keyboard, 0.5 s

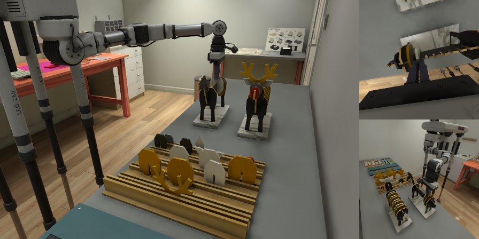R 177 300 1165, 1 100 0, -38 0 -93, 4. Base. Camera 493, -1 41 91, 100 2 0

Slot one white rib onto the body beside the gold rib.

> f13 x4
